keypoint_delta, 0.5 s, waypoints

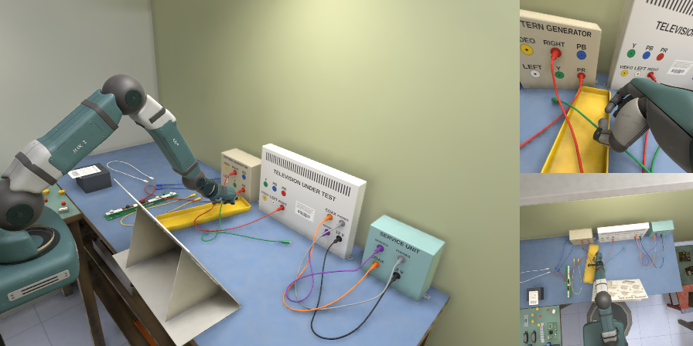R -107 663 1101, -12 87 48, 97 0 25, 6, tips 18 32 107, 18 62 108, 7 44 74. Base. Camera 720, 2 43 90, 100 -5 0

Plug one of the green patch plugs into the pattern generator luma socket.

R491523532490500498498500502t500500500i500500500m500499499 B500500500
